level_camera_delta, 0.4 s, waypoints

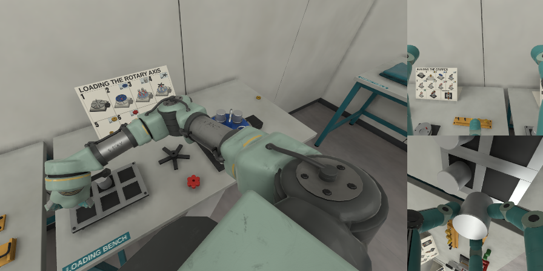R -406 546 250, -48 87 14, 17 25 -95, 41, tips 0 -30 146, 22 13 145, -25 16 146. L -554 40 -54, -64 7 76, 67 -43 61, 142, tips 0 82 147, 71 -41 147, -71 -41 147. Base. Head -46 46. Camera 674, 0 72 70, 100 0 0

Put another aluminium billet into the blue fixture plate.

R543496534498508498485t500515494i487490494m516484492 L500500500500500500500 B500500500 E501500
